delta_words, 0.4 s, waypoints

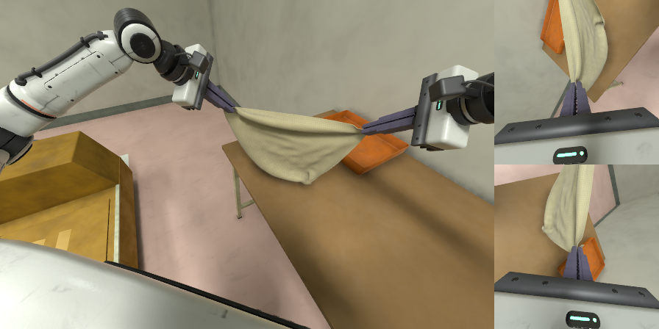R 314 253 351, -16 74 65, 23 -62 76, 2. L -53 253 461, 50 74 45, -23 61 -76, 3. Base. Head 15 48. Camera 1344, 0 74 67, 100 0 0

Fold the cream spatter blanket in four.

R right 1 up 2 near 3 tipaway 0 open 1 L left 2 down 1 near 2 tipaway 0 close 3 B500500500 E499500
